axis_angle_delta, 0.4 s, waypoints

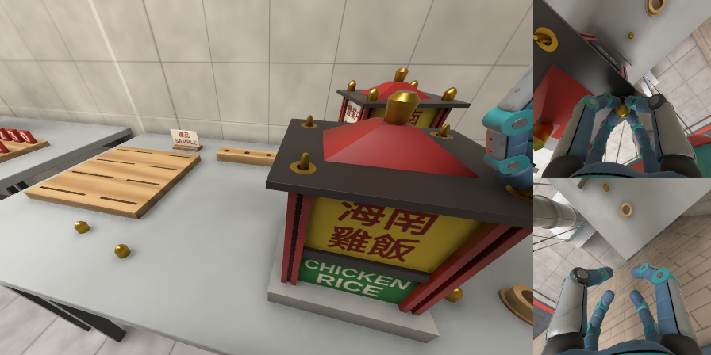R 271 -397 321, 0 0 -100, 8 -100 0, 37, tips 0 -25 123, 25 0 124, 0 25 123, -25 0 123. L 301 -129 241, -3 0 -100, 3 -100 0, 11, tips 0 13 121, 12 0 120, 0 -11 120, -13 0 120. Base. Head 15 35. Camera 162 23 307, 79 21 -57, 26 -97 0

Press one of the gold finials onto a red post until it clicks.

right position: 0.0 0.0 0.0; gripper: 3.7; thumb: 0.0 0.0 0.0; index: 0.1 0.0 0.0; middle: 0.0 0.0 0.0; ring: 0.0 0.0 0.0
left position: -0.1 0.0 -1.4; gripper: 0.0; thumb: 0.0 -2.1 -1.4; index: -2.8 0.0 -2.1; middle: -0.1 2.8 -2.2; ring: 3.0 0.0 -2.4
head: -0.1 0.0
